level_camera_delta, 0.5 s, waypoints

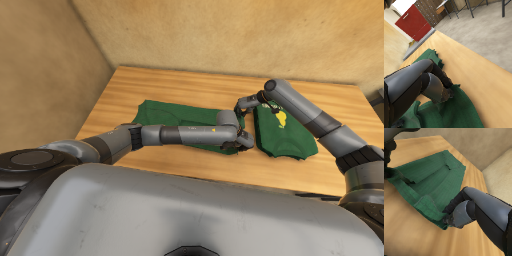R 272 597 402, 3 100 -2, -98 4 21, 1, tips 15 37 124, 24 53 126, 6 56 126, -13 48 121. L 232 600 206, 2 100 -1, -98 3 20, 3, tips 15 -31 124, 24 -50 125, 6 -52 126, -13 -49 121. Base. Head 9 62. Camera 671, 0 88 47, 100 0 0

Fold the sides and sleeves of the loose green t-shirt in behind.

R493488502500500499499t508543477i498473486m500484492r501499500 L491487502500500500497t508457479i498525486m500516491r501501500
